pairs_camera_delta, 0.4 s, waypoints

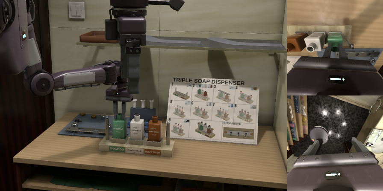R -27 -32 779, -1 96 28, 15 28 -95, 110. L -103 89 1754, -1 96 27, -96 -9 27, 23. Base. Camera 721, 1 -96 -28

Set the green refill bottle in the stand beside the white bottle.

R: position x=+0 y=+0 z=-1 rotation rx=+0.0 ry=+0.0 rz=-0.1 | L: position x=-1 y=+1 z=+1 rotation rx=+0.0 ry=-0.5 rz=-0.2 grip=+16 | base forward=+0 left=+0 turn_left=+0.0
